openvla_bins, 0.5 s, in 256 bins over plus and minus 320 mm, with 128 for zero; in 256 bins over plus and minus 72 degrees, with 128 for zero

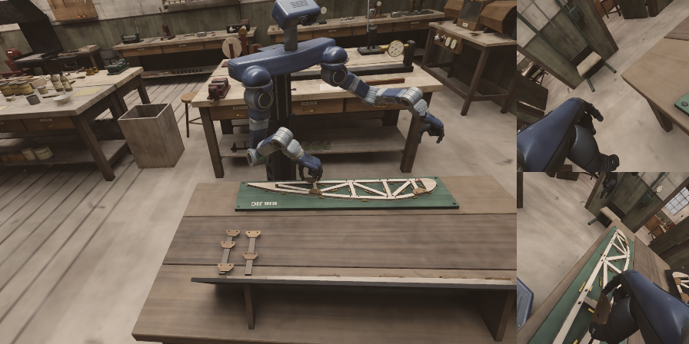R 227 25 1178, 10 81 58, 99 -3 -13, 33, tips 15 14 124, 15 80 125, 6 45 63, -10 43 56, -22 42 51. L 791 -145 1264, 10 81 58, -98 -2 20, 43, tips 15 -7 125, 15 -86 126, 6 -44 74, -10 -40 66, -21 -39 59. Base. Camera 807, -10 -81 -58

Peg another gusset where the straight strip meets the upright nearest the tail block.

138 127 140 128 128 128 48 128 128 128 128 128 128 128 128 128 128 128 128 128 128 128 128 128 128 128 128 128 113 128 128 128 128 128 128 128 128 128 128 128 128 128 128 128 128 128 128
